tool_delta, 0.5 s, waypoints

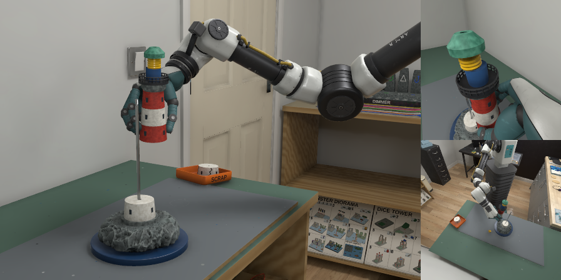R -110 200 988, 7 80 -60, -99 -4 -16, 43, tips 15 15 124, 24 72 125, 6 74 126, -11 43 56, -22 42 51. Base. Camera 1268, 0 22 97, 100 -1 0

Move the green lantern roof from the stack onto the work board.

R445363620501508501485t502522496i499490498m501489497r500500500l501499500 B500500500
